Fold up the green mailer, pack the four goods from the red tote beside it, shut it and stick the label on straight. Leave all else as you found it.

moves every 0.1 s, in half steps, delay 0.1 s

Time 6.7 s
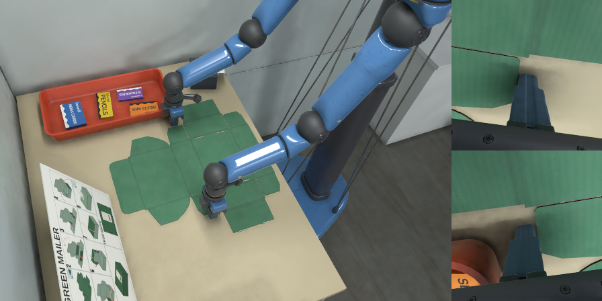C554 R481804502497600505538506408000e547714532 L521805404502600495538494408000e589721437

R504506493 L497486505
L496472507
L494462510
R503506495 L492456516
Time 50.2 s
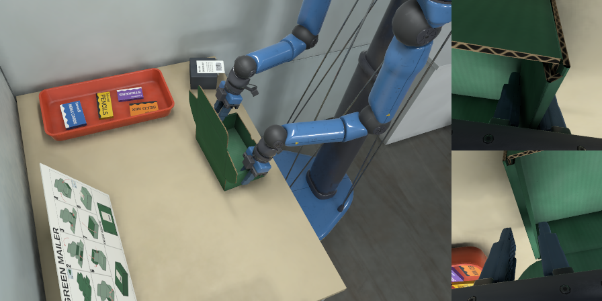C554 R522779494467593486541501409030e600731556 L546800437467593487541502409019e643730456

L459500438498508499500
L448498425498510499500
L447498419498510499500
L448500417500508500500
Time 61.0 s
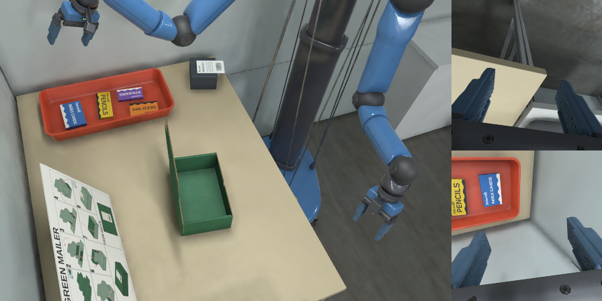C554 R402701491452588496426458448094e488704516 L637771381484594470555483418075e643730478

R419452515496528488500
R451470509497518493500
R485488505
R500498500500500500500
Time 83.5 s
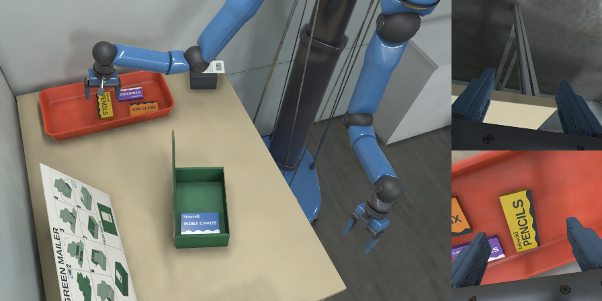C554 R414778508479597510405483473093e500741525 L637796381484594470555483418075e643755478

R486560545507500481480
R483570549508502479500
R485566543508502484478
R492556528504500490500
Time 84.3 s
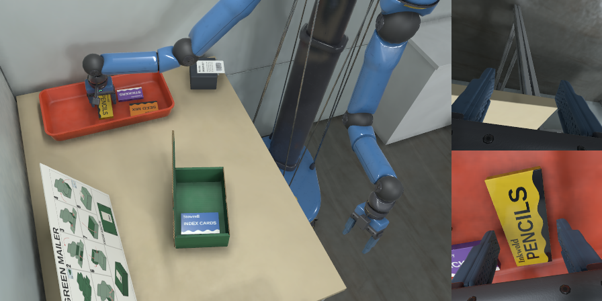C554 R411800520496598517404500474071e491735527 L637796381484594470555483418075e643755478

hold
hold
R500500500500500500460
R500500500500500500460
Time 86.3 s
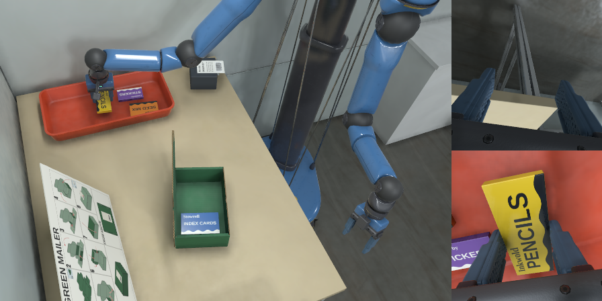C554 R411791519489598514404493474053e495738529 L637796381484594470555483418075e643755478

R551448475494486513500
R571476462496480507500
R587494453499474502500
R595500451500472500500
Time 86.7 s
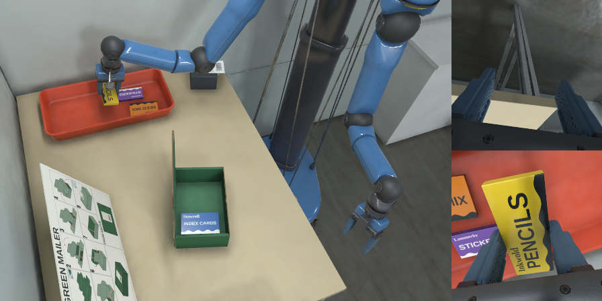C554 R421779514478597508408482465053e508746530 L637796381484594470555483418075e643755478

R598500450500472500500
R598500450499472502500
R597500452500472500500
R598500450500472500500
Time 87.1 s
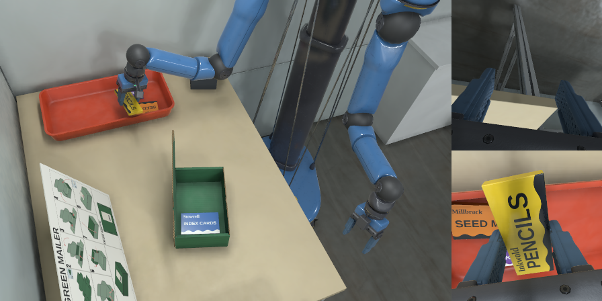C554 R441778504475597503418481447053e524752530 L637796381484594470555483418075e643755478

R598500450500472500500
R598500450500472500500
R598500450497472501500
R598500450497472501500
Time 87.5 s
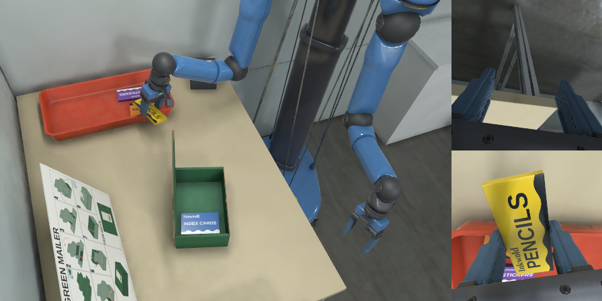C554 R462778493474597498431480431053e538755534 L637796381484594470555483418075e643755478

R597500452500472500500
R596500449500472500500
R594502448500472500500
R587502444500472500500
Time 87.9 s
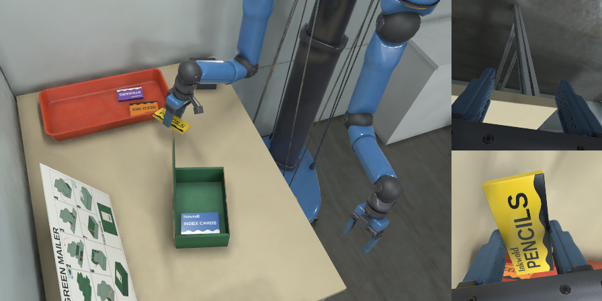C554 R483778482474596493447479418053e547756540 L637796381484594470555483418075e643755478

R579500439498472499500
R569500432499472497500
R559500426501474498500
R548500417503474499500
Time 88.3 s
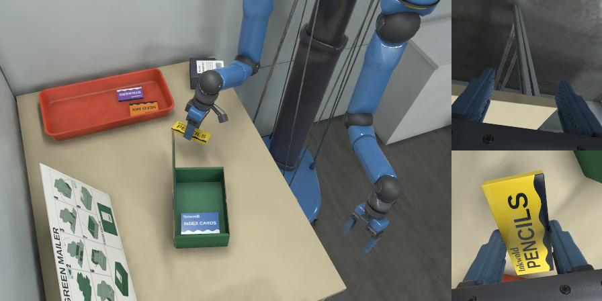C554 R500778469476596488465479409053e548756540 L637796381484594470555483418075e643755478

R538500410503472499500
R525498405503474499500
R516498399504474498500
R510498395504474498500
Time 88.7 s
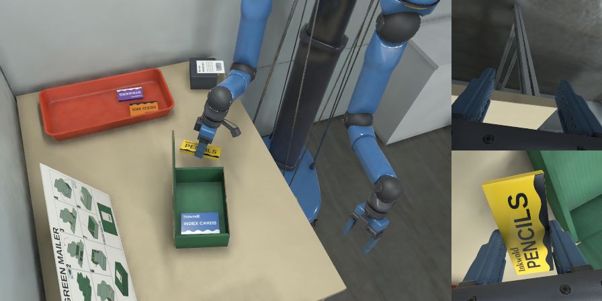C554 R508778450478597486483482403053e543755527 L637796381484594470555483418075e643755478

R506498393504474498500
R506498393504474498500
R505498402503476499500
R504496438500484500500
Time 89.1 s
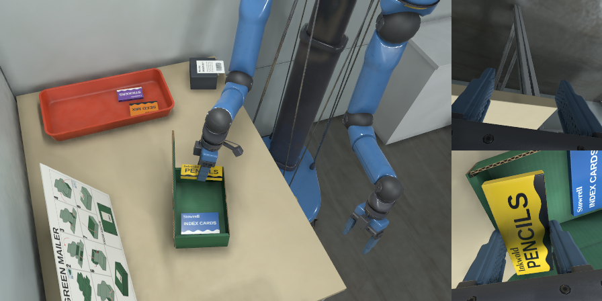C554 R510778426483597486502486401053e539749507 L637796381484594470555483418075e643755478

hold
hold
hold
R500500500
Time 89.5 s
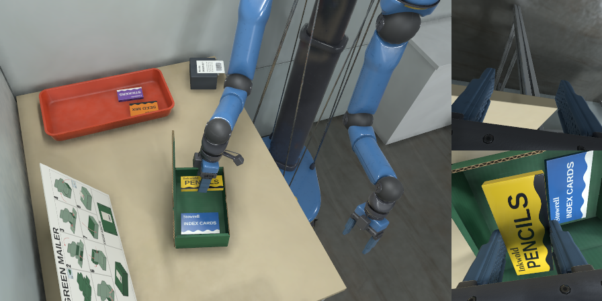C554 R510778419484597485509486401053e538746501 L637796381484594470555483418075e643755478

hold
R498518499504500500500
R496548500512500500500
R494568501513502501500
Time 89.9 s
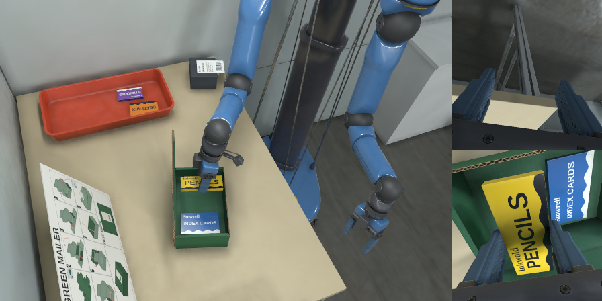C554 R510779419484598486509487401053e538746501 L637796381484594470555483418075e643755478

R494574501515502502500
R496568502513500501500
R499552502509500501500
R499538502
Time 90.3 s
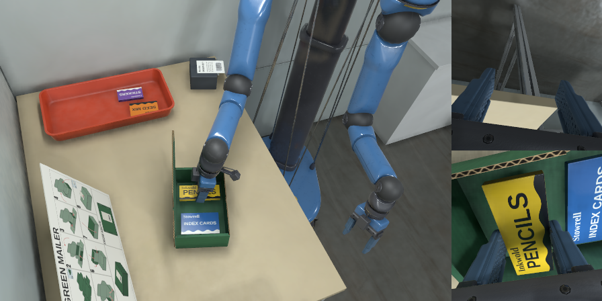C554 R509795419483598497508499400053e537745498 L637796381484594470555483418075e643755478

R499532502
R501524503500500500513
R502510501
hold
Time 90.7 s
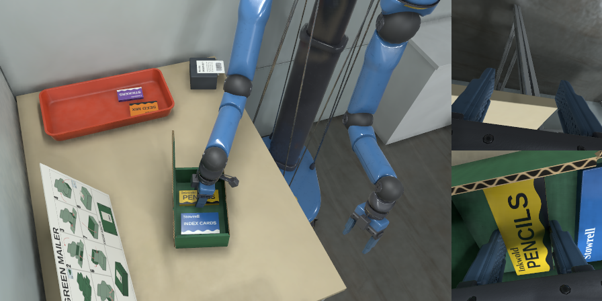C554 R508802419483598499508501400053e537744497 L637796381484594470555483418075e643755478

hold
hold
hold
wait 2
R502456501493500500500
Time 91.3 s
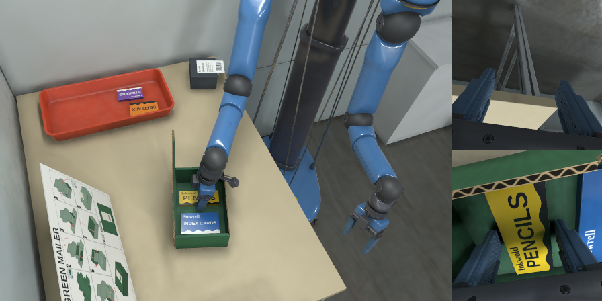C554 R509803419483598499508500400066e537744497 L637796381484594470555483418075e643755478

R504410500487500499500
R506392502485500498500
R503396507487500499500
R496418526490498501500
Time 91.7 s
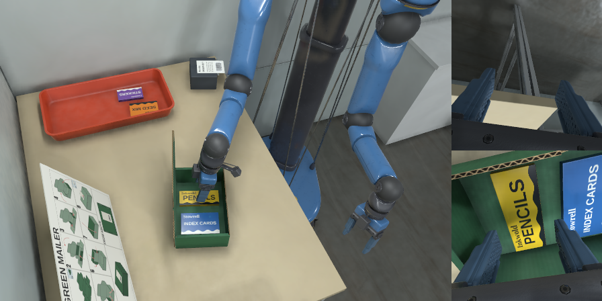C554 R509787419483598491508492401066e538746500 L637796381484594470555483418075e643755478

R486446548493498503503
R474476576498496503500
R466494595500496504505
R464502602500496507500
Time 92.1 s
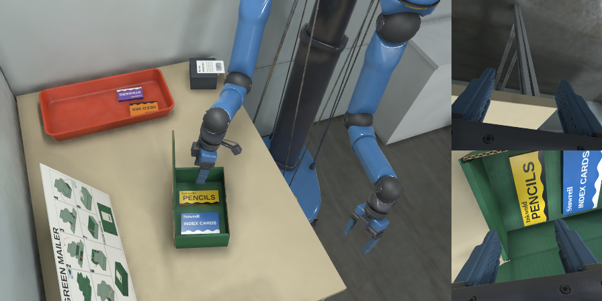C554 R507775429482597485510487401066e538749508 L637796381484594470555483418075e643755478

R464502602500496507503
R462502601501496506500
R460504600503496507500
R457504598504496505500
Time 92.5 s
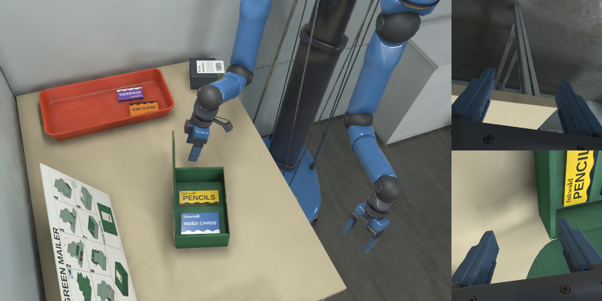C554 R499775451478596484514486402074e541754526 L637796381484594470555483418075e643755478

R454504599504496505505
R452504598504496505500
R451506597505496503504
R446506593505498503500
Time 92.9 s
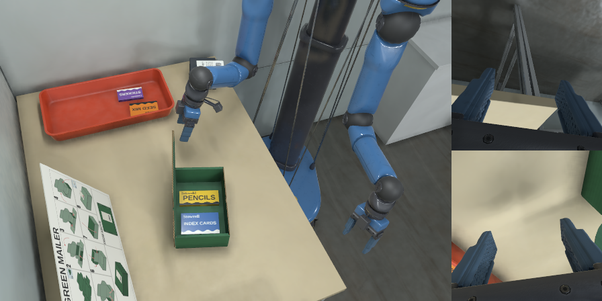C554 R490776472475596485517489402079e546756539 L637796381484594470555483418075e643755478

R444506592506498502504
R444504592506498502500
R442504591506496502503
R441506593506496502500
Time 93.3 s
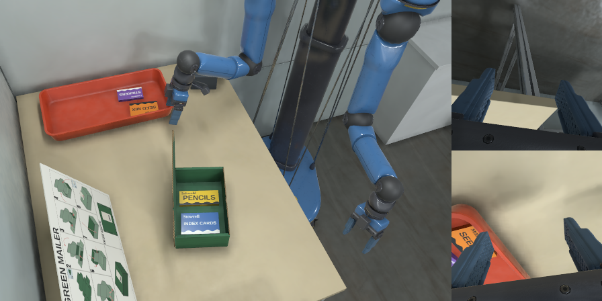C554 R478777493475596487520492402087e551756542 L637796381484594470555483418075e643755478

R441506593508498503504
R440504592508498503500
R444504585506498502500
R466504554
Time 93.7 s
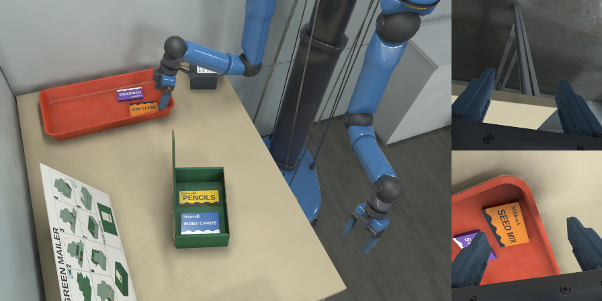C554 R466778513475596491522497403094e549756541 L637796381484594470555483418075e643755478

R487500520
hold
R500500500502500501500
R496506500503500499494
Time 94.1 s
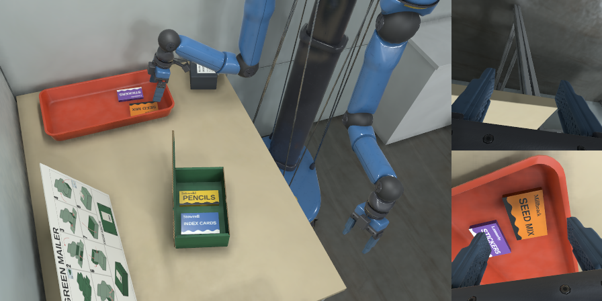C554 R461778520474596492523498403094e547756540 L637796381484594470555483418075e643755478

R474530496503500495500
R453556492504500490489
R449568491505500489500
R456566491504500490500
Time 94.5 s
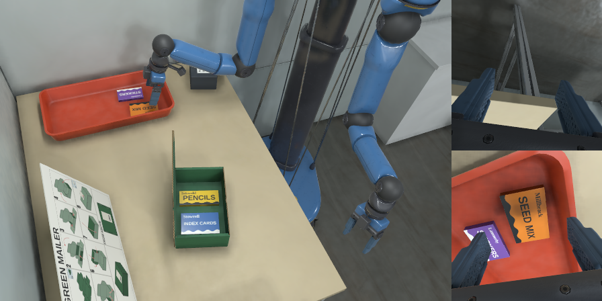C554 R456785519478597494523499403088e542755539 L637796381484594470555483418075e643755478

R471554493503500495500
R488544497501500498500
R497540501
R502538501
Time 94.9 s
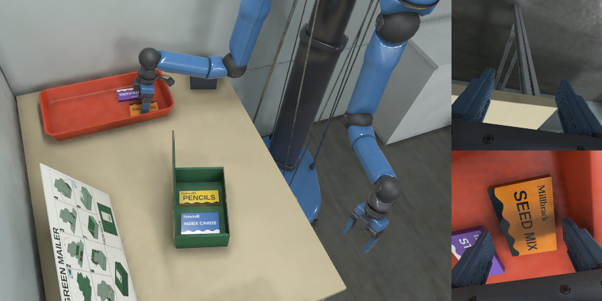C554 R449798518483599496523500403083e536755537 L637796381484594470555483418075e643755478

R502522501
R500506500
hold
R500500500500500500460
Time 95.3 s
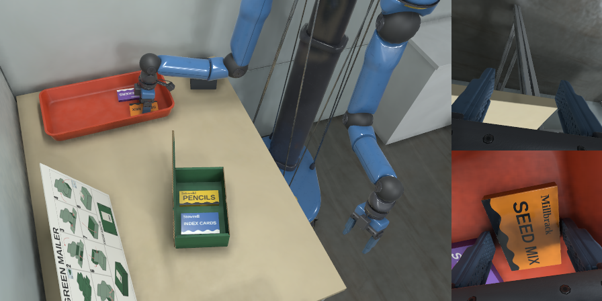C554 R450803518483598496523500403083e537755538 L637796381484594470555483418075e643755478

R500500500500500500460
R500498500500500500460
hold
hold
R500500500500500500460
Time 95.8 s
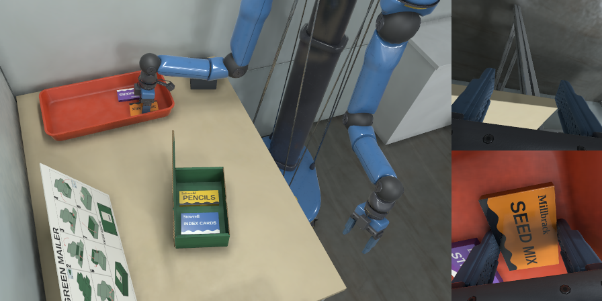C554 R450803518483598496523500403068e537755538 L637796381484594470555483418075e643755478

R500500500500500500490
R500500500500500500490
R500500500500500500490
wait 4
R500468500499500502500
R500434500498500503500
